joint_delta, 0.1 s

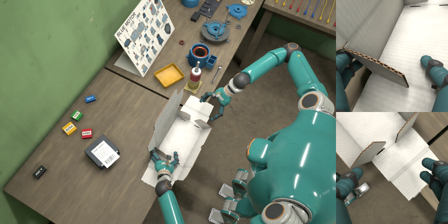R joints 51 74 -47 131 66 -61 107, 420 -174 905, 36 36 -86, 77 -63 5, 93, tips 0 -56 146, 12 54 147, -12 54 146. L joints 47 57 -55 95 109 -24 19, 519 101 830, 38 -79 -48, -92 -29 -25, 93, tips 0 55 146, 12 -54 147, -12 -55 147. Torso joints 471. Base. Camera 356 508 2086, 18 -43 -89, -89 -46 5

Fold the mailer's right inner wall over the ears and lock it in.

R337657522531471751375501t500500500i500500500m500500500 L501499475501460533511507t500508499i500503500 T498 B500500500
